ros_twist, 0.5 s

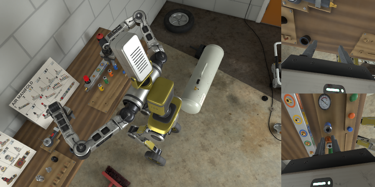R 416 -160 917, 0 1 -100, -99 -10 0, 21. L 399 375 957, 0 0 -100, 0 -100 0, 70. Base. Camera -395 591 2234, 32 -40 -86, -88 -46 -12

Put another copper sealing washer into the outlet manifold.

right_twist: {linear: {x: 0.182, y: -0.101, z: -0.056}, angular: {x: -0.01, y: 0.00, z: 0.17}}
right_gripper: {position: 0.011}
left_twist: {linear: {x: 0.000, y: 0.000, z: 0.000}, angular: {x: 0.00, y: 0.00, z: 0.00}}
left_gripper: {position: 0.070}
cmd_vel: {linear: {x: 0.000, y: 0.000}, angular: {z: 0.000}}
